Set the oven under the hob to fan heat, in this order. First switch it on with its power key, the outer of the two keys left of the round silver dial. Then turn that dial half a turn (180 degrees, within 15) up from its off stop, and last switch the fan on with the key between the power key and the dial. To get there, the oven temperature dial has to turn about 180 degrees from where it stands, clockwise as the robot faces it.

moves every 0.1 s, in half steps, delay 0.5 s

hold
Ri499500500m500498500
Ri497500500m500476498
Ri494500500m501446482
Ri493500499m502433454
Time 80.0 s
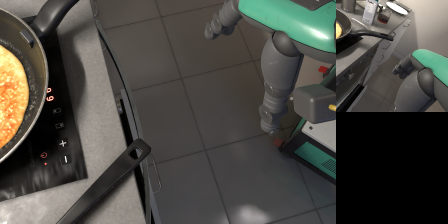C568 R526600309490599496461500592119t521486652i530630654m506630655

Rm502451448
Rm502479463
hold
Rm501498492
Ri499499500m500499494
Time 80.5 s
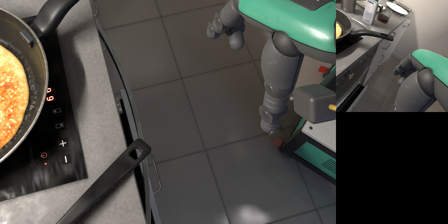C568 R526600310490599496461500592102t521486652i526629653m506589645

R500510500495500504500t500506501i499494500
R498528501488502508500t500511501i500489500
R496548499481504512500t500513501i500492499
R496564499473506515500t500513500i500495498
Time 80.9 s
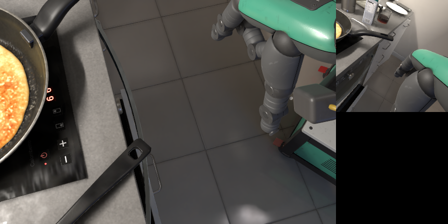C568 R526600310490599496461500592084t521486652i522625654m508555599

R496568499470506518500t500512500i500494499
R493566498469506520500t500513500i500489500
R491562499469506520500t500513500i500487500
R489558499467506521500t500501500i500499500
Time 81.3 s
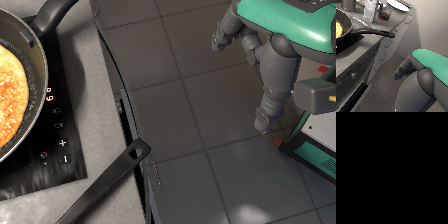C568 R526604309486598490462504592069t522494653i521614656m508554593

R489552497467506521500t500506500i500494500m500500498
R489548497469508520500t500501500i500497500m500501500
R487544498469508520500t500504500i500495500
R486542496469506520500t500501500m500500501
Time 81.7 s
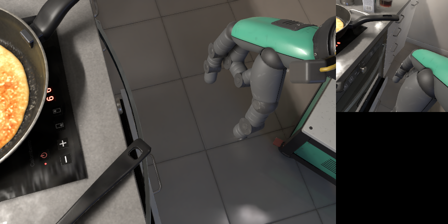C568 R523618308472591469465520591049t522510653i522604655m508554593

R484538497469506520500t500510499i501490499m500500498
R482534495469506520500t500502500i500499500m500499500
R482528495469506520500t500505500i500496500m500500499
R482524495469506520500t499498500i499505500m500500501
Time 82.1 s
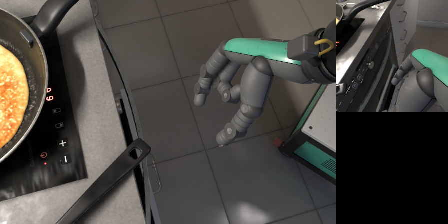C568 R520629306457576451465536587041t522515653i522598655m508554592

R482518495472506517500t500498500
R486512496479504513500
R491506497488502508500
R496502499495502504500
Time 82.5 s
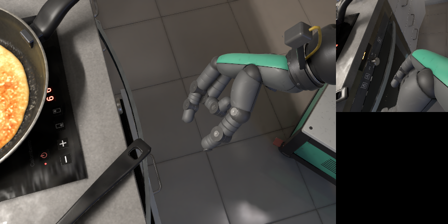C568 R516636305445555438463550578033t522520653i522593654m508554592

hold
hold
R497502499t500501500
R482508489503500503500t500506500i501495500
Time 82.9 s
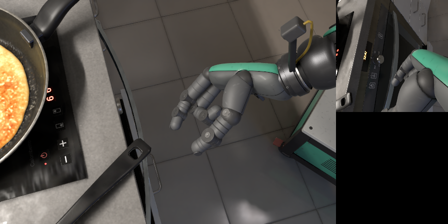C568 R512639303437536431459560569037t522519653i521597654m508554593

R464516480506500505500
R452520473508502504500
R447522473508502504500t500503500i500496500
R448518474508502504500t500503500i500496500
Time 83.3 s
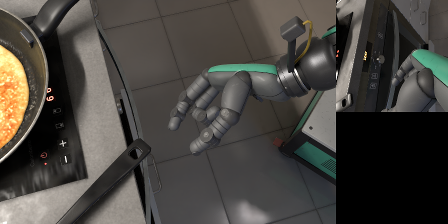C568 R511639303436535431459560568037t522519653i521597654m508554593

R454514481505502503500t500503500
R462508485t500501500
R472504490503502501500t501509499i501491499m500500498
R479500494t500501500i499500500m500500501
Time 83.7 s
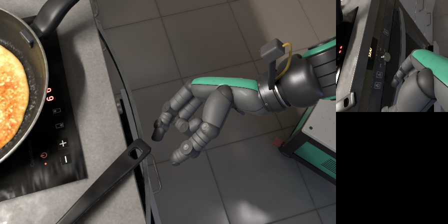C568 R503643299435536433458556571029t522524653i522593654m508554593

R484500497t501509499i501492499m500500498
R486498496t499497501i499503501m500500501
R491500497
hold
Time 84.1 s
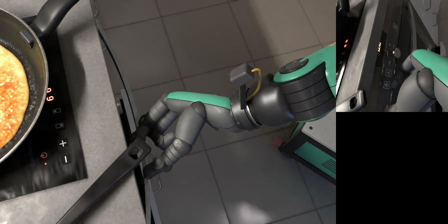C568 R493646295433536435457553573025t521527653i522589654m508554593

R495498497i499506501
R495498497500498500500i499507501
Ri499508501
Ri499508501
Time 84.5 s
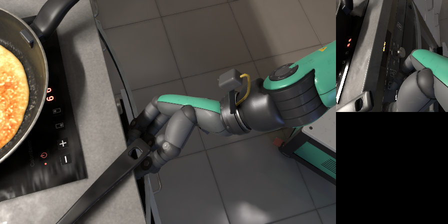C568 R490646294433536435457552574017t522531653i523584654m509554592

R497500499i499509501
R509498503503500501500i499510502
R524496511506500500500
R535492525515498502500
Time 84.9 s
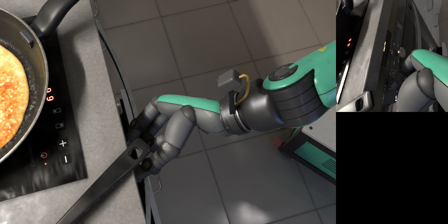C568 R490646294433537435457552574020t521528654i523584654m509554592

R533488540523498501500i500496499
R522486556528500502500i500495499
R507486569530500503500i500495499
R492490576530500503500
R482494575530500501500
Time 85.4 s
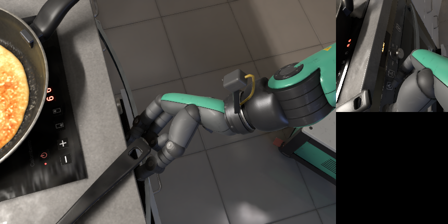C568 R493645295433538436458551575025t521528654i522593656m509554593

R474506558530502501500
R469518541530502503500
R464522520526502502500
R464518505521502502500
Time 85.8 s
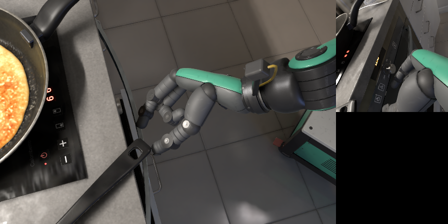C568 R498643307433550445456534583024t521528654i522590655m509554593

R467514494517502501500
R472512492511502501500
R479508492
R488506495
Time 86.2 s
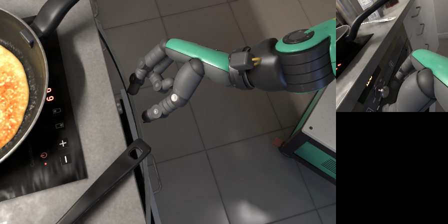C568 R492645320433560458456513589023t521528654i522589655m509554593

R495502497
hold
hold
hold
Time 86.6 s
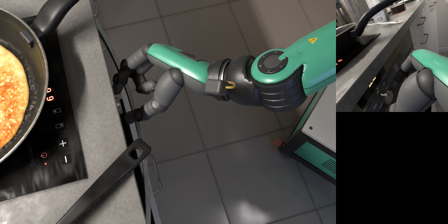C568 R485649321431564466457501590023t521528654i522589655m509554593

R500502500501500497500t500507500i501494500
R500504500t500512499i501489500
R500502500499502498500t500512499i501488500
Rt500503499i500497499
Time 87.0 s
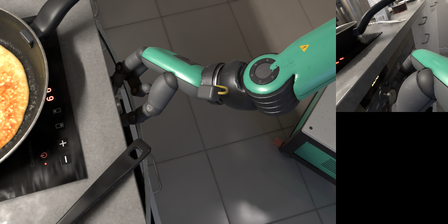C568 R483649320431565467457501590023t521528654i522589655m509554593

R500500500498500501500t501509497i502491497m500500498
Rt502518494i503483494m500499496
R501500502493500498500t502522493i503478493
R499500504488500495500i503479493m500500496
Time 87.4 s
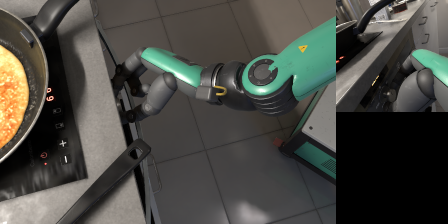C568 R483650320432565467457501590013t521535653i523582655m509554593

R500502506479500494500t503521494i504478493m500500496
R500502506470502491500m500500496
R502502506465502490500i503480494m500500496
R502502506465500490500
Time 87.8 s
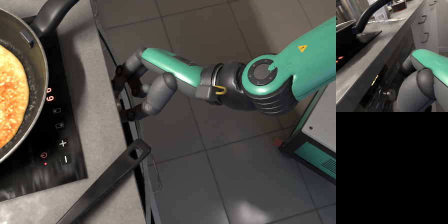C568 R483650320432565466458503591010t521537652i524581654m509554590

R502504508465500490500t506521494m500500496
R502504508465500490500
R502504508465500490500t507521494m500501497
R502504508465500490500
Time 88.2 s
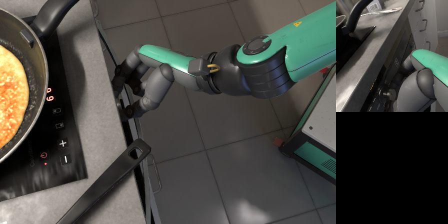C568 R483650320435562455459522589009t519537653i525579654m509554585

R502504508465500488500
R502506508465500488500t508521493m500501499
R502506506465500490500
R502504506467502489500t506516496i501486496
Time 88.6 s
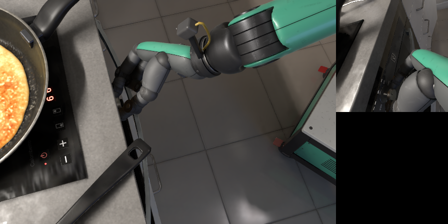C568 R483650320439552440461546580008t519538653i525579654m509554581

R502502506479502492500t502506499i500495499
R504502505493500498500t500499500i500501500m500499501
R503500503504500501500t500499500i500501500
R503500501513500502500t500498500i500502500
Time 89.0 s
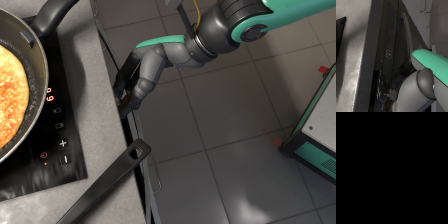C568 R483651321443540428465567565009t519538653i525579654m509555579

R502498499523500505500t500498500i500502500
R501498497530500507500t500494500i499505500m500500502
R501496496532500509500t502494500i498505500m500499507
R501494496535500510500i498503500m500499509
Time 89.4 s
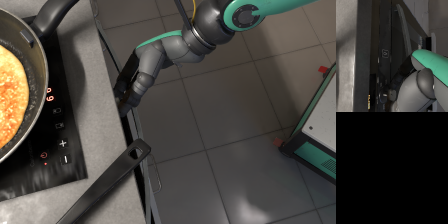C568 R483651321444533424467576557012t519536653i525581655m509555580

R501494496535500510500m500500508
R501496496533500511500t501500500i499500500m500501506
R501496496533500511500m500500503
R501496496535502510500m500500502
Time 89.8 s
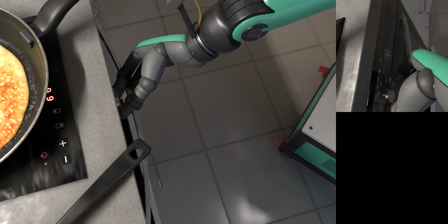C568 R483651321442544431464562569018t519532653i525585655m509555581

R500498494535502510500m500500501
R501498496535500510500t501502500i500498500
R501498496535500510500t501508500i501492500
R503498495532500509500t500511500i501488500m500500501
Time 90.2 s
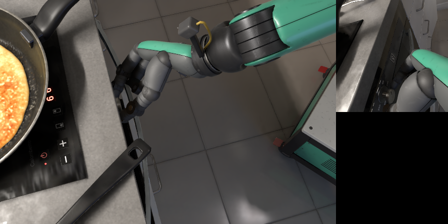C568 R483650321439555444460540583021t521529653i523587655m509554591

R501496496519500507500t500504500i500495500
Rt500504499i500494498m500500499
Rt501513496i502486495m500500496
Rt503522493i504478492
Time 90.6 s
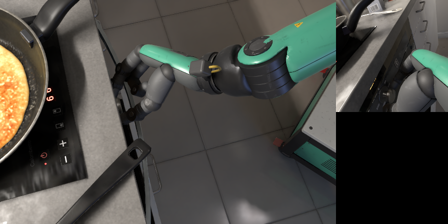C568 R483650321434563460458514590020t521530653i523586655m509554592

Rt502520494m500500496
R501500502493500498500t503522494i504477493m500500496
R499500503486500494500t502521494m500500496
R499500504477500493500m500500496
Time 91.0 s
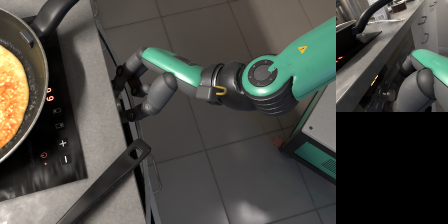C568 R483650320432565467458502591012t521535653i523581655m509554592

R500500506470502491500m500500496
R502502506465500490500t505522493m500500496
R502502506465500490500
R502504506465500490500t507522493i502480493m500501497
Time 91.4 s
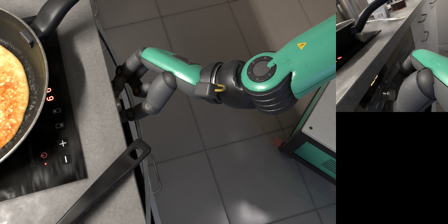C568 R483650320433565465458505590010t521537653i524580655m509554587

R502504506465500490500
R502504508465500490500
R502504508465502490500
R504504507465502490500
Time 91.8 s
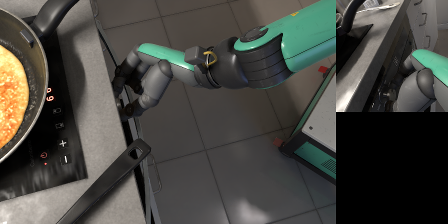C568 R483650320437560451459528587009t519537653i525578655m509554582

R502504508465500490500t508522493m500501499
R502504506465500488500
R504504505467500489500t507516495i502485495
R504502505481500493500t502505499i500495499m500499500
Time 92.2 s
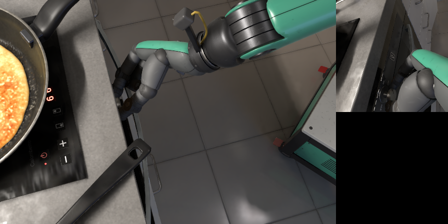C568 R483650321440549436462552576009t518537652i524578654m509555579

Rt500499500i499500500m500499501
R503500503504500501500t500498500i500501500
R503500501513500502500t500498500i500501500
R504498499523500505500t500498500i500501500
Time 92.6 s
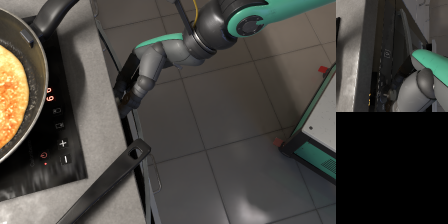C568 R483651321443535426466572560009t519538652i524579655m509556579

R501498497530502507500t500495500i499505499m500500502
R501496497532502509500t502495500i499506499m500499507
R501494496535500510500i498504500m500500507
R501496496535500510500m500500508
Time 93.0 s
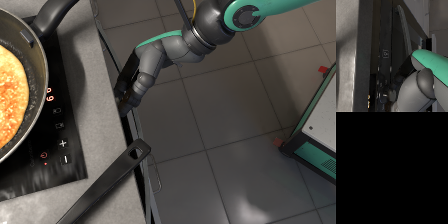C568 R483651321444534425467574558013t519535653i524581655m509555579

R500496494535500510500m500500507
R501496496535500510500t501499501m500499505
R501496496535500510500m500500503
R501498496535500510500
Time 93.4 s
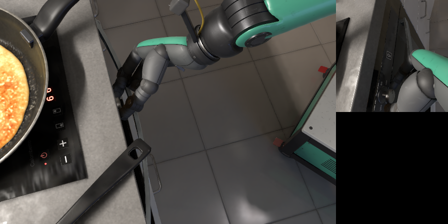C568 R483651321441547434463557573020t519530653i523586654m509554584

R501498496533502511500t501503500i501496500
R500498494533502511500t500509500i501491500
R503498495532500509500t500509500i501491500
R501496496521498506500t501507499i501494499
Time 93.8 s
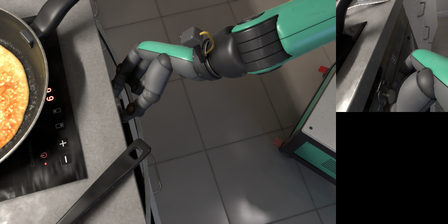C568 R483650321438558448459533585021t521529653i522587655m509554592

R500498500507500502500t501513496i502487496m500500496
R500498500t502520493i503479492
Rt502521493i503478492m500500496
Rt503522493i504477492m500500496
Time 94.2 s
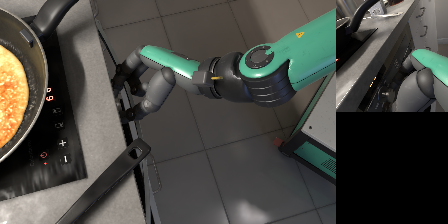C568 R483650320433564463458507590014t521534653i523582655m509554592

Rm500500496
R501498502493502498500m500500496
R499498504484502495500m500500496
R499500504475500493500
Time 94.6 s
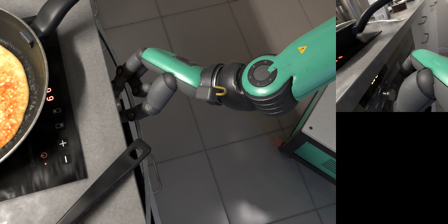C568 R483650320432565467458501591010t521537653i523580655m509554589

R500500506470500493500m500500496
R500500506466500492500
R500500506465500490500
R500502506465500490500i503478493m500501498
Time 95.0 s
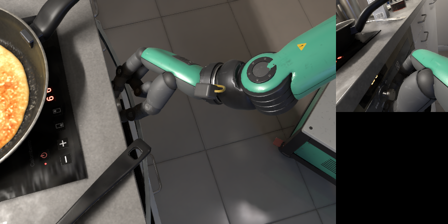C568 R483650320432565465458505591010t521537653i524580655m509555584

R502502506463500491500
R502502508463500491500t506523493
R502502506465500490500
R502502506465500490500
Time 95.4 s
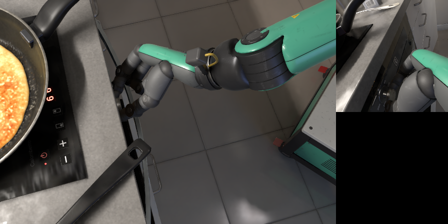C568 R483650320436559451459528587010t519537653i524579654m509555580

R502502506465498490500
R502502506465498490500
R502502506467500489500t505517495i502484495
R502500506479500494500t502506499i501494499
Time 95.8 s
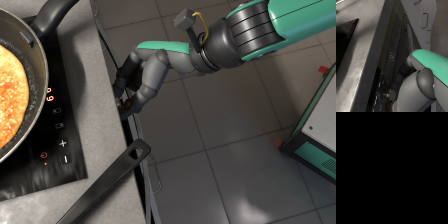C568 R483651321440549437462552577010t519537653i524579654m509556578

R501498504493500498500t500499500i500501500
R501498502504500501500t500499500i500501500
R502498499511500503500t500499500i499502500
R502496499521500506500t500498500
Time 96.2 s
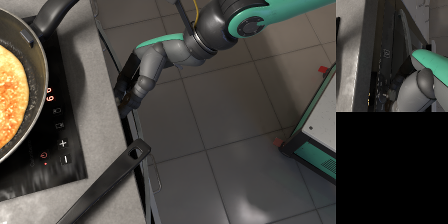C568 R483651321443536426466572561010t519537653i524579654m509556578

R502496499530500509500t500495500i499505500m500499502
R501496496533500511500t501494500i499505500m500499507
R500496494533500511500t502496500m500499511
R499494496535500510500t502499500i500501500m500499509
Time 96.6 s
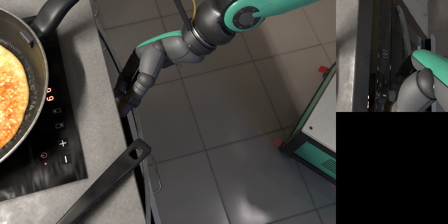C568 R483651321444535425467574559014t519534653i524581655m509556578

R501494496535500510500m499500507
R501496496535500510500m499500503
R501498496535500510500m500500503
R501498496535502510500
